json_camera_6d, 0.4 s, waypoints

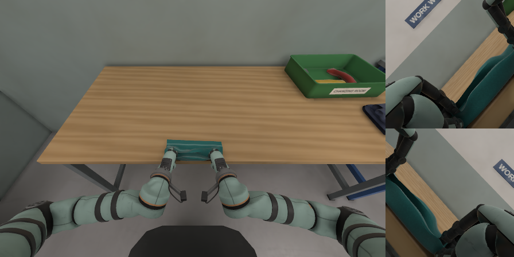R 74 113 571, -8 10 99, -13 -99 9, 2, tips 12 29 105, 20 43 106, 4 43 107. L -71 114 572, 7 11 99, -11 99 -10, 0, tips 12 -33 104, 17 -45 105, 4 -46 105. Base. Head 0 43. Camera 541, 0 -62 -78
{"right": {"position": [0.074, 0.113, 0.571], "rotation": [-0.988, 0.124, -0.094, -0.132, -0.988, 0.086], "gripper": 0.002, "thumb": [0.012, 0.029, 0.105], "index": [0.020, 0.043, 0.106], "middle": [0.004, 0.043, 0.107]}, "left": {"position": [-0.071, 0.114, 0.572], "rotation": [0.992, 0.102, -0.078, -0.109, 0.989, -0.102], "gripper": 0.000, "thumb": [0.012, -0.033, 0.104], "index": [0.017, -0.045, 0.105], "middle": [0.004, -0.046, 0.105]}, "base": [0.000, 0.000, 0.000], "head": [-0.001, 0.752]}

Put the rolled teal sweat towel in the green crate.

{"right": {"position": [0.074, 0.113, 0.572], "rotation": [-0.988, 0.119, -0.101, -0.127, -0.988, 0.086], "gripper": 0.000, "thumb": [0.014, 0.048, 0.098], "index": [0.017, 0.032, 0.101], "middle": [0.004, 0.035, 0.103]}, "left": {"position": [-0.071, 0.109, 0.578], "rotation": [0.992, 0.099, -0.080, -0.116, 0.963, -0.241], "gripper": 0.019, "thumb": [0.012, -0.024, 0.105], "index": [0.018, -0.055, 0.106], "middle": [0.004, -0.054, 0.105]}, "base": [0.000, 0.000, 0.000], "head": [-0.001, 0.751]}
